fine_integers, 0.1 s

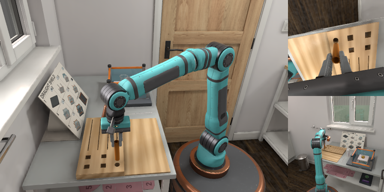R 473 534 941, 0 0 -100, 88 47 0, 20. Base. Camera 154 1159 1572, 27 -82 -50, -95 -33 2
47288,53360,94076,16156,26934,-17,1969,0,0,0

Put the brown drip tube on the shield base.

49397,48616,96534,14117,28061,-35,48,-20,9,0
